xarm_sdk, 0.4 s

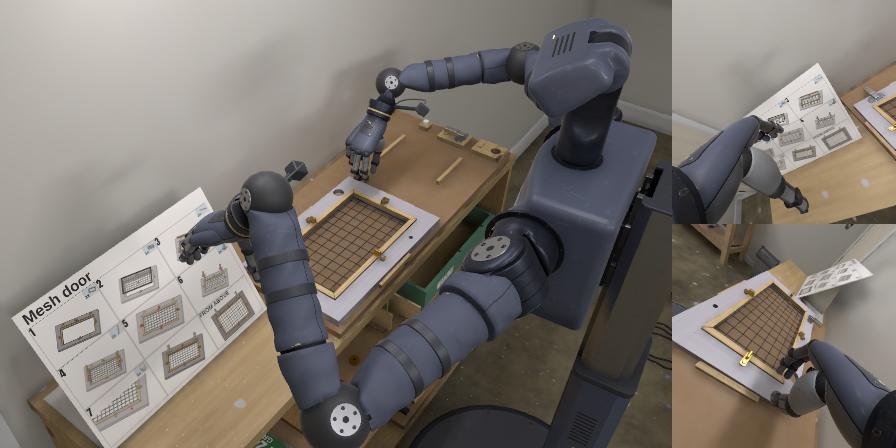R 540 -212 950, 0 1 -100, 8 100 1, 25, tips 15 27 125, 24 67 125, 6 67 125, -10 40 66, -22 39 60. L 482 373 1169, 0 0 -100, -100 0 0, 96, tips 15 12 123, 21 -106 124, 4 -106 125, -13 -107 122, -28 -104 102. Base. Camera -81 951 1954, 39 -64 -66, -85 -52 0
right.set_servo_cartesian([540.4, -212.0, 949.6, 179.5, 0.2, 175.3])
right.set_gripper_position(224)
right.move_thumb(15.1, 26.7, 124.7)
right.move_index(23.6, 66.8, 124.9)
right.move_middle(6.2, 67.3, 125.4)
right.move_ring(-10.0, 40.1, 66.2)
right.move_little(-21.6, 39.1, 59.8)
left.set_servo_cartesian([481.7, 373.5, 1169.0, -180.0, 0.0, -89.9])
left.set_gripper_position(850)
left.move_thumb(15.1, 12.0, 123.1)
left.move_index(21.1, -105.7, 124.2)
left.move_middle(4.0, -106.2, 125.3)
left.move_ring(-12.5, -106.9, 121.5)
left.move_little(-28.1, -104.4, 102.2)
base.move(0.0, 0.0, 0.0)

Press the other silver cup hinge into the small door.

right.set_servo_cartesian([513.2, -305.1, 948.0, 179.6, 0.1, 174.9])
right.set_gripper_position(226)
right.move_thumb(15.3, 26.8, 124.7)
right.move_middle(6.2, 67.5, 124.6)
right.move_ring(-10.1, 40.2, 65.6)
right.move_little(-21.4, 39.1, 59.9)
left.set_servo_cartesian([481.5, 373.7, 1168.3, -180.1, 0.0, -89.9])
